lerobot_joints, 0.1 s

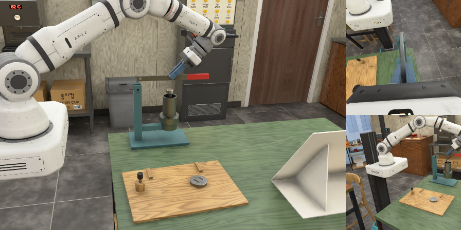R joints -21 57 58 17 106 23, 564 264 1083, -70 3 -71, 6 100 -1, 12. Torso joints 613. Base. Camera 279 -923 1465, 22 88 -41, 97 -23 3
{"j1.pos": -21.2, "j2.pos": 57.1, "j3.pos": 58.3, "j4.pos": 17.2, "j5.pos": 105.7, "j6.pos": 23.0, "grip.pos": 11, "t1.pos": 612.6, "forward.pos": 0.0, "left.pos": 0.0, "turn_left.pos": 0.0}

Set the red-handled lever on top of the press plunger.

{"j1.pos": -22.0, "j2.pos": 57.8, "j3.pos": 57.3, "j4.pos": 15.8, "j5.pos": 106.5, "j6.pos": 21.4, "grip.pos": 0, "t1.pos": 612.8, "forward.pos": 0.2, "left.pos": 0.0, "turn_left.pos": 0.0}
